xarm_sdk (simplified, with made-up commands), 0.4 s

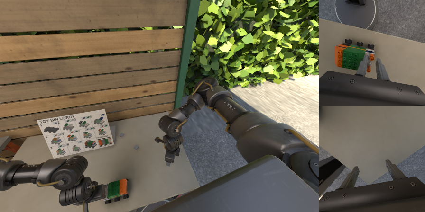R 339 -169 151, 0 0 -100, 82 -58 0, 78. L 287 232 121, 0 0 -100, 11 99 0, 24. Base. Camera 128 -27 816, 68 -24 -70, -33 -94 0
right.set_servo_cartesian([339.1, -168.7, 151.0, 179.8, 0.0, 54.8])
right.set_gripper_position(600)
left.set_servo_cartesian([287.0, 232.4, 120.7, -179.9, 0.3, 173.8])
left.set_gripper_position(188)
base.move(0.0, 0.0, 0.0)

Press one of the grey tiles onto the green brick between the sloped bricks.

right.set_servo_cartesian([339.1, -169.0, 150.9, 179.8, -0.1, 54.8])
left.set_servo_cartesian([286.5, 232.1, 154.2, -179.9, -0.1, 173.8])
